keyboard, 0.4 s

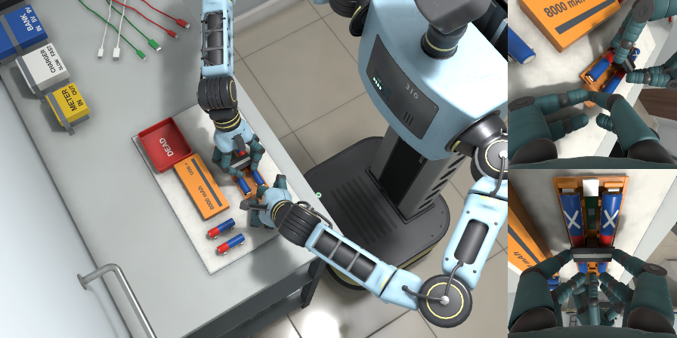R -37 1294 559, 22 91 -36, 86 -1 51, 51, tips 19 -33 131, 19 34 131, -19 18 128, -19 -18 128. L 5 1313 492, -34 75 57, 23 -52 82, 0, tips 1 0 132, 19 -13 106, -19 -12 106, -19 12 105. Base. Camera 1340, -1 92 39, 100 1 0

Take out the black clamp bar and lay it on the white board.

R> a26 r19 w53 x14 thumb 0 -8 2 index 0 11 3 middle 0 12 3 ring 0 -12 3
